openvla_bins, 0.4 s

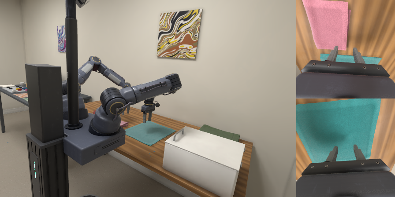R -8 168 1233, -8 97 22, -61 13 -78, 51. L -192 121 1371, -8 97 22, 61 -13 78, 48. Base. Camera 550, 8 -97 -23

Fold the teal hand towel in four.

129 129 127 128 128 128 117 129 128 127 128 128 128 111 152 61 124
